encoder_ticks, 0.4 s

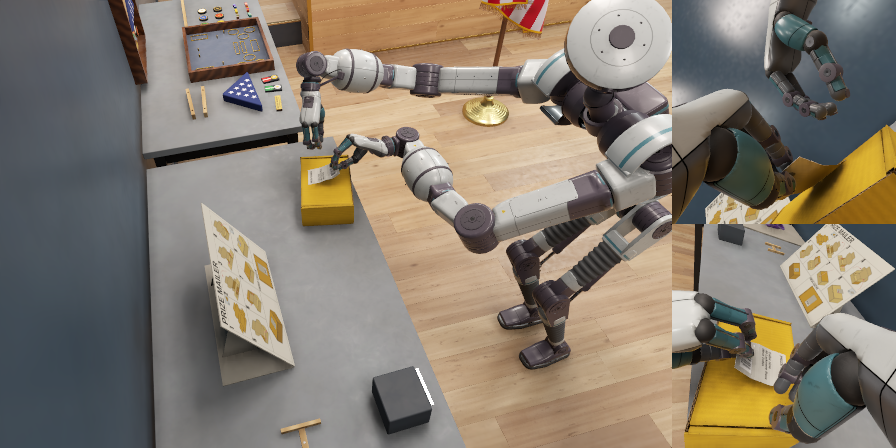R joints 93 47 -35 66 91 -91 -44, 840 -417 166, -12 8 -99, 54 84 1, 15, tips 22 40 153, 30 76 154, 6 76 154. L joints 95 -8 -88 80 -31 -93 78, 802 -316 131, 82 20 -54, -57 10 -82, 0, tips 21 -50 153, 30 -66 155, 6 -67 153. Torso joints 378. Base. Camera 1151 1023 1303, -17 -67 -72, -96 27 -2
3111,2579,1647,2802,3084,1010,1550,15,22,40,153,30,76,154,6,76,154,3124,1959,1047,2962,1699,986,2930,0,21,-50,153,30,-66,155,6,-67,153,378,0,0,2048

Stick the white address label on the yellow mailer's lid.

3095,2541,1622,2839,3063,1059,1601,15,22,40,153,30,76,154,6,76,155,3107,1964,1048,2978,1708,977,2920,0,22,-58,150,29,-58,152,6,-63,151,378,0,0,2048
